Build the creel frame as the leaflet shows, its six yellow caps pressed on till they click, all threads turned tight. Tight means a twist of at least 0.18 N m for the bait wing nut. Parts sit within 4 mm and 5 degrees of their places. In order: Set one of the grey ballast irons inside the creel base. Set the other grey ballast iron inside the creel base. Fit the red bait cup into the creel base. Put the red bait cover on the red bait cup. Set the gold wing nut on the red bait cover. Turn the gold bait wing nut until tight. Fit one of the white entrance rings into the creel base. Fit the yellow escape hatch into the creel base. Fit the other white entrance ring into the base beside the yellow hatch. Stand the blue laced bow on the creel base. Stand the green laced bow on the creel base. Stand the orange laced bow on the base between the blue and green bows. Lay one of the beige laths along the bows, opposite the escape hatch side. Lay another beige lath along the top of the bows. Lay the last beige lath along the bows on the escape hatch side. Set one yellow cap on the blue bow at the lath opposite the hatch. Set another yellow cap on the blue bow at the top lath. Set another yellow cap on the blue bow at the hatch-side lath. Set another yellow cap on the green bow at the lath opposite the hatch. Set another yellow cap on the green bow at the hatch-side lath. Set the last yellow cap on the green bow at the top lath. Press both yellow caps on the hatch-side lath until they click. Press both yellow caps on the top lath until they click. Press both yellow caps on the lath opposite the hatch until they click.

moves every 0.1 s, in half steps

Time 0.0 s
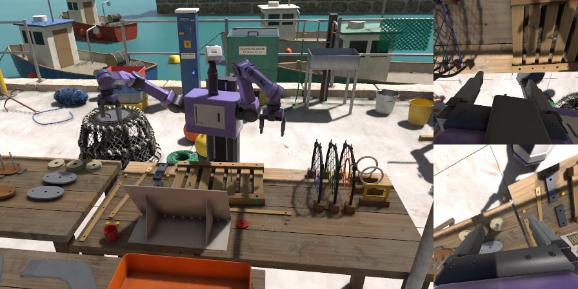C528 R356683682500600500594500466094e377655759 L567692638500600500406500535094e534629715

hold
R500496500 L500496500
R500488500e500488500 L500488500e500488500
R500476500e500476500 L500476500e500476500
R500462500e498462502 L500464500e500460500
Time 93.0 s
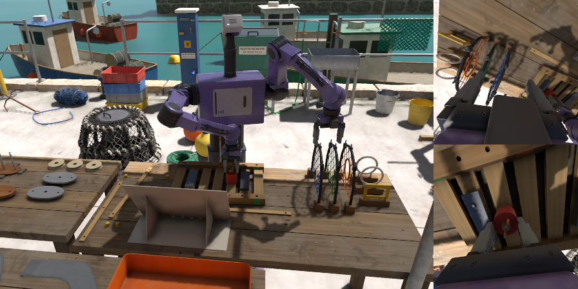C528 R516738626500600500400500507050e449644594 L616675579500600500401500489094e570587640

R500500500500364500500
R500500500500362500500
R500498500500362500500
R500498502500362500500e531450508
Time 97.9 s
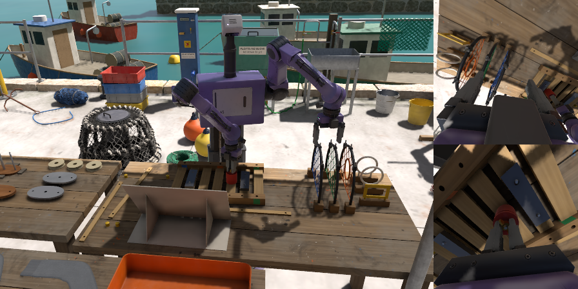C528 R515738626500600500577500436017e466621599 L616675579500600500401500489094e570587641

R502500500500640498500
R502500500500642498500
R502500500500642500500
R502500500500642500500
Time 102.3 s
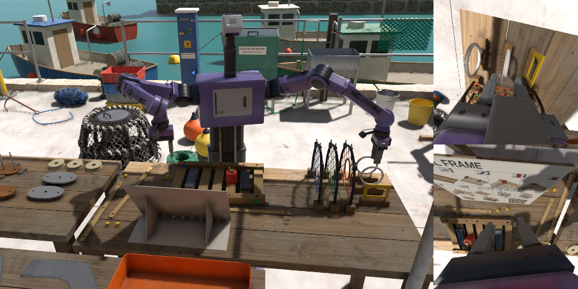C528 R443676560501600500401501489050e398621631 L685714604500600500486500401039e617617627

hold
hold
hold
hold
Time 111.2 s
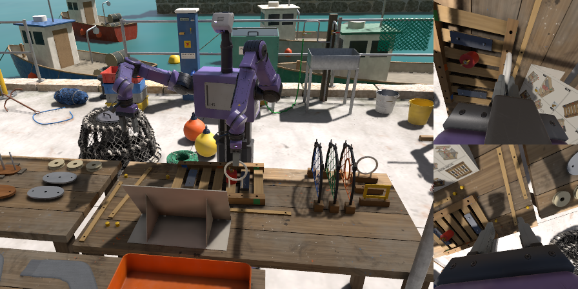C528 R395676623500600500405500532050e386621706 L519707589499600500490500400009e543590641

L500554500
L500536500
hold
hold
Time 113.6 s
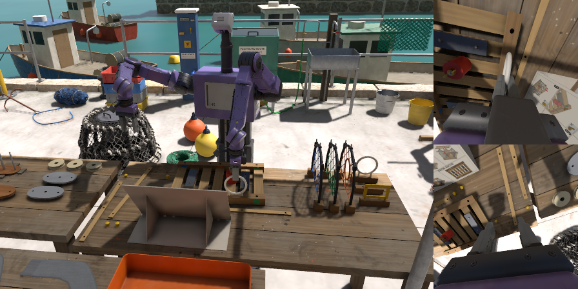C528 R395676623500600500405500532050e386621706 L519725589500600498490498401009e537600632

hold
L498504501500500500525
hold
hold
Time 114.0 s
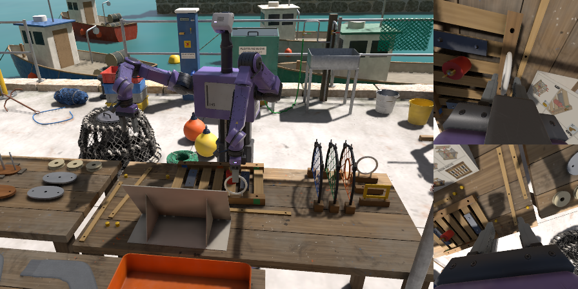C528 R395676623500600500405500532050e386621706 L519726589500600499489499401034e537600632

hold
L504480501
L508448499
L535428497
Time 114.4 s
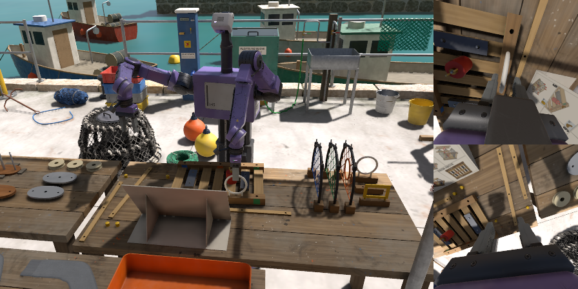C528 R395676623500600500405500532050e386621706 L519722589500600498489498401034e538598633

L574430494
L612446494
L632460492
L640464491
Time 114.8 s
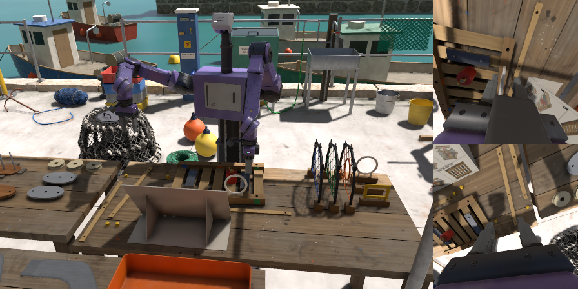C528 R395676623501600500405501532050e386621706 L536712588499600498489498401034e548590637

L640466491502502499500e593470507
L640464491
L639466492
L640464491
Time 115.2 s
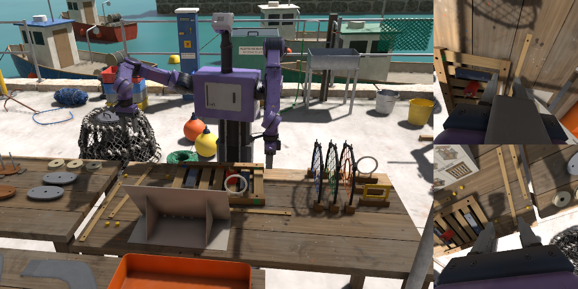C528 R395676623501600500405501532050e386621706 L559707587499600499489499401034e564586638

L640466491
L642464491
L642464491
L642464491e575498522
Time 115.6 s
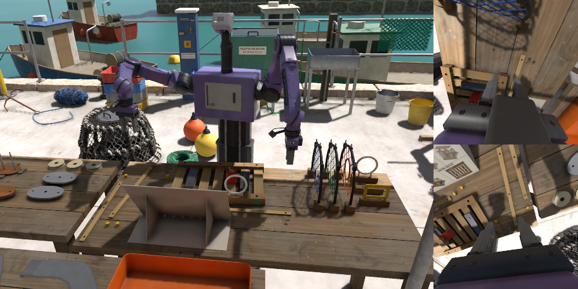C528 R395676623501600500405501532050e386621706 L582701585499600499489499401034e577584642

L642464491501502497500e572502520
L642464491e559504514
L642464491e533506504
L642464489e512508492
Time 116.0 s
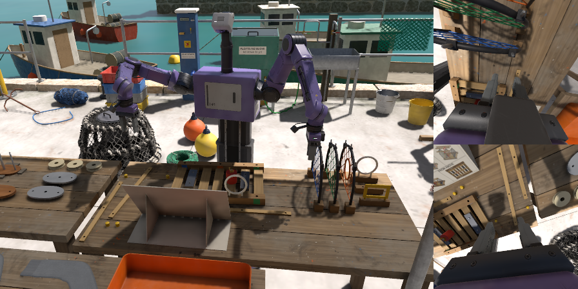C528 R395676623500600500405500532050e386621706 L605695584499600500488499401034e587584645

L642464489e501512478
L642464489e500516468
L642464489e504522461
L642470489499502498500e520530460
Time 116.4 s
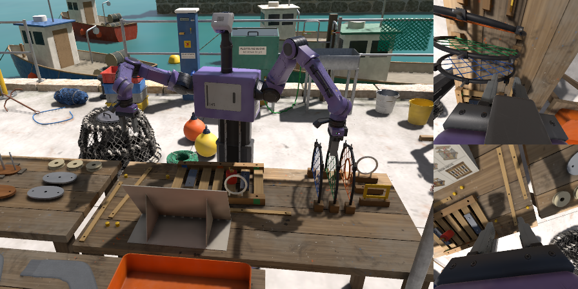C528 R395676623501600500405501532050e386621706 L628689582499600500488499401034e588587640

L642482491
L640502491
L639526492
L630550493
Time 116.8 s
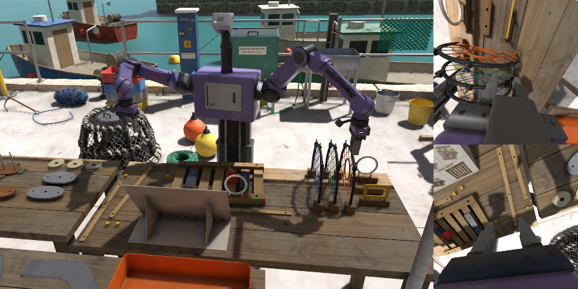C528 R395676623501600500405501532050e386621706 L651690581499600499487499401034e598594635

L621574491
L611590493499502498500
L604600491
L599602493
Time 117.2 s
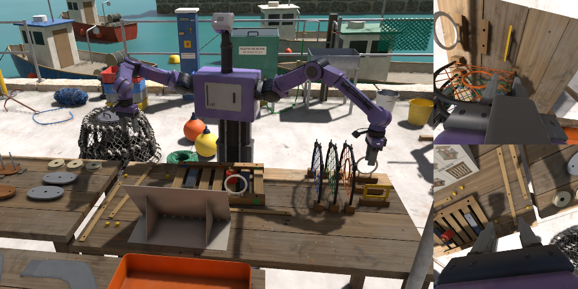C528 R395676623501600500405501532050e386621706 L669704580499600500486500401034e612609630

L594602492
L578596495499500498500
L556588496
L531566498
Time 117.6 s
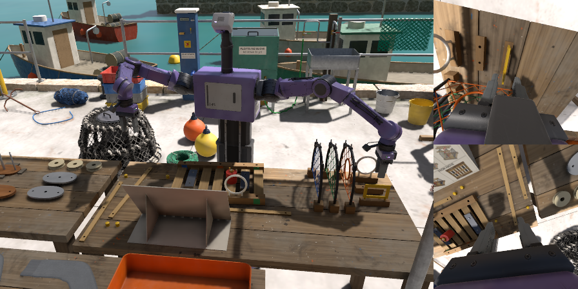C528 R396676623500600500405500532050e386621706 L681719579499600500485500401034e622628628

L512538498
hold
hold
hold
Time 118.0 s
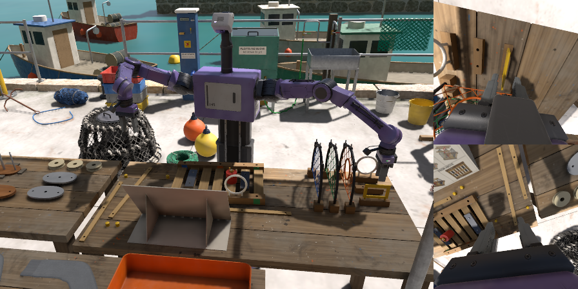C528 R395676623500600500405501532050e386621706 L682722579500600500486500401034e624633628

L500502500
L500504500
L500520500
L498538501
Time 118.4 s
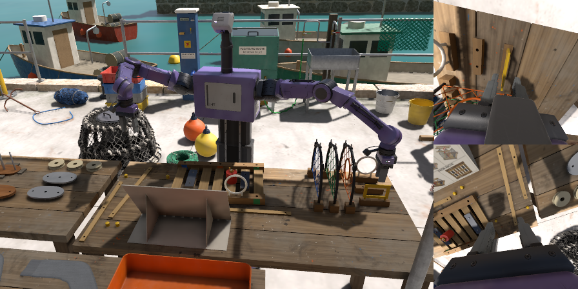C528 R395676623500600500405500532050e386621706 L682724579500600500486500401034e624633628

L499554503
L500560500499498498500
L500556500
L501550502
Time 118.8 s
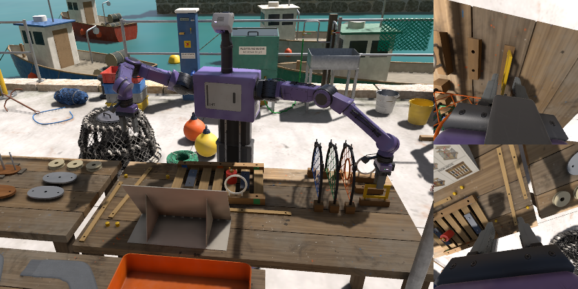C528 R395676623500600500405500532050e386621706 L682734579500600500486500401034e624640627

L500532500
L499516503500500500500
L500504500
hold
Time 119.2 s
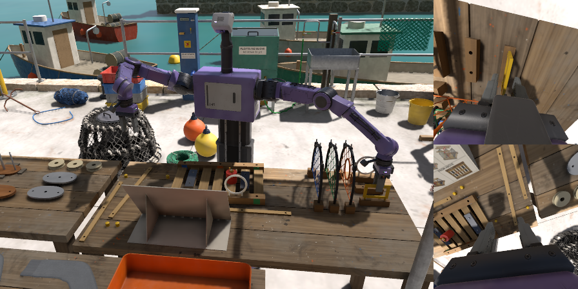C528 R395676623500600500405500532050e386621706 L682737579501600500486500401034e624643627

L500500500
hold
L500500500500500500466
hold
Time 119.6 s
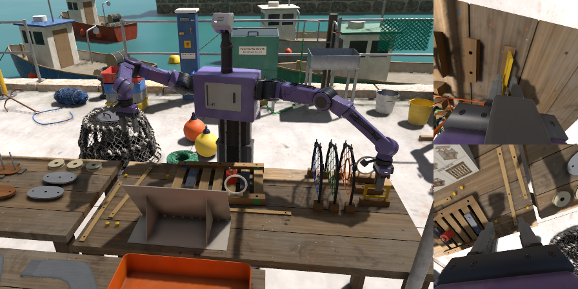C528 R395676623500600500405500532050e386621706 L682737579501600500486500401006e624643627

hold
hold
L500486500
L500462500
L498440501
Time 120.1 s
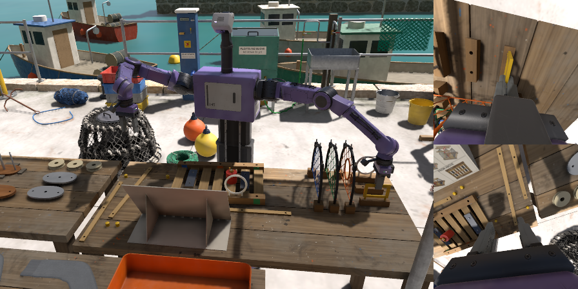C528 R395676623500600500405500532050e386621706 L682735579501600500486500401005e624641627

L498426501
L495416497500504500500
L491406491500510500500
L483394480500518500500
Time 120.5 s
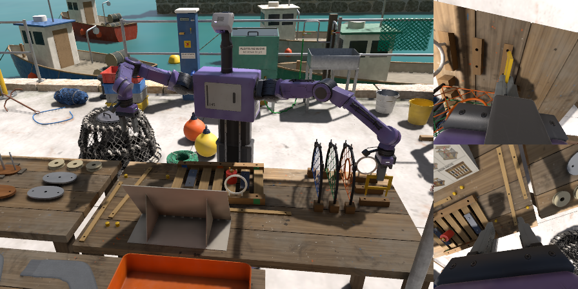C528 R395676623500600500405500532050e386621706 L682722578501600499485499401005e623631628

L474382473502526499500
L470372466503530501500
L467368465503534501500
L467366463501534502500
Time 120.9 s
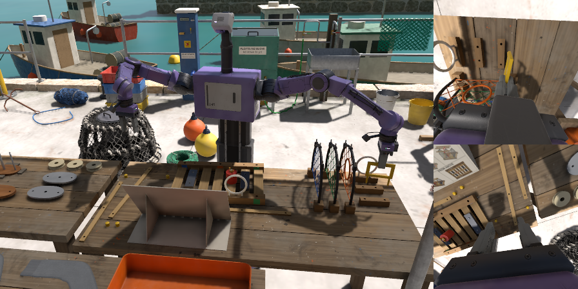C528 R395676623500600500405500532050e386621706 L677702573500600500469500405005e619621628

L467368465500534500500
L463368464500534500500
L453372467500536500500
L435384475500540500500
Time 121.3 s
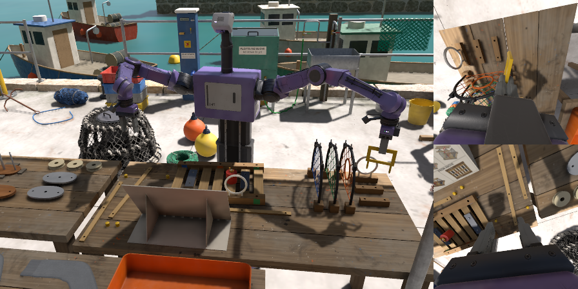C528 R395676623500600500405500532050e386621706 L671680567500600500451500413005e615614629

L411402485500542500500
L390428499502542499500
L373454511502540499500
L363476520503538501500e416412538
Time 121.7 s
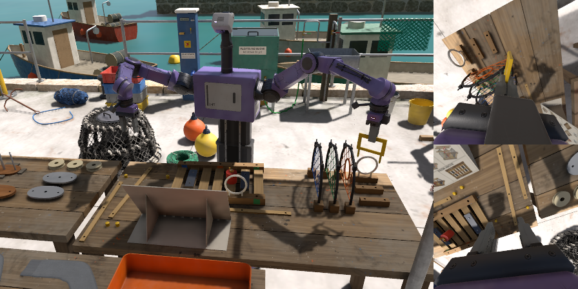C528 R395676623500600500405500532050e386621706 L655667566501600500432501427005e606600634

L361490525501536502500e396420530
L360500530501534502500e383432522
L360506530501534502500e378444519
L361516531501534502500e386456523
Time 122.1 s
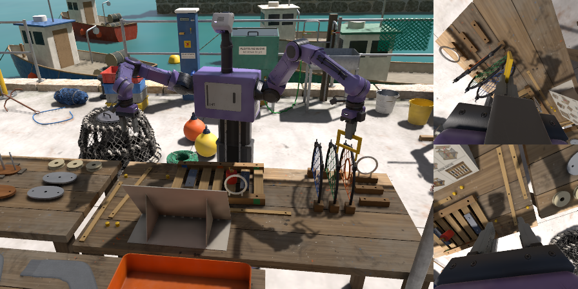C528 R395676623500600500405500532050e386621706 L633665570501600499419500442005e589588638

L364526535501536502500e401466526
L371544537501536502500e407476525
L380560538501536502500e419484523
L389578541501536502500e436490517
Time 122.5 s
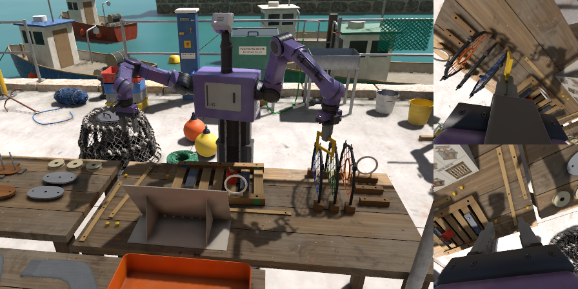C528 R395676623500600500405500532050e386621706 L611671575501600499408500460005e572583643

L398590542502536499500e456494513
L404596542502534499500e469496508
L409598543500534500500e477500499
L411600542501534502500e481504494
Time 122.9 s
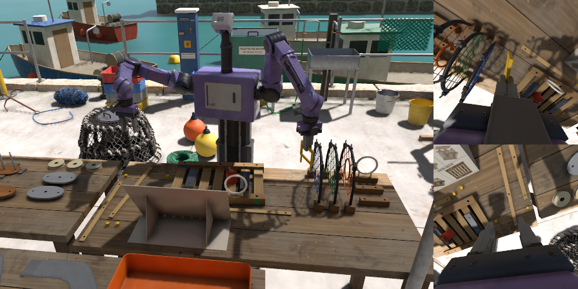C528 R395676623500600500405500532050e386621706 L595686582501600500402501479005e566582644

L411600542501534502500
L413600542500534500500
L413600542500534500500
L418592538500532500500
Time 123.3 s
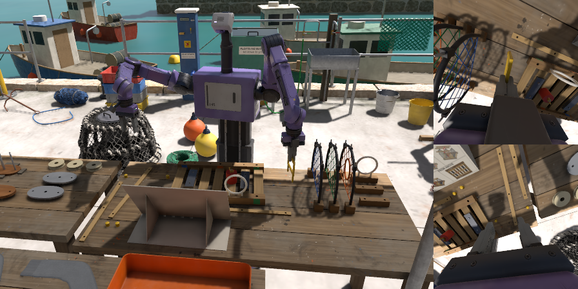C528 R395676623500600500405500532050e386621706 L580703589501600500400501498005e562584641

L429582534501528502500
L447558526499520503500
L470534516
hold
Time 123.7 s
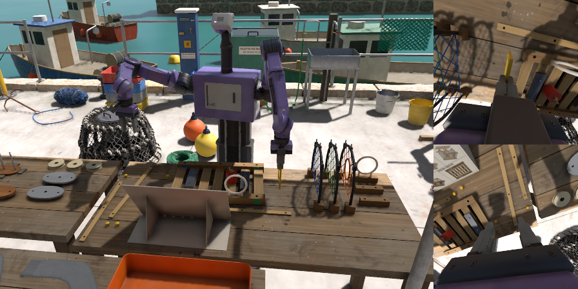C528 R395676623500600500405500532050e386621706 L570714593500600500401500511005e561587636

hold
hold
hold
B499500500
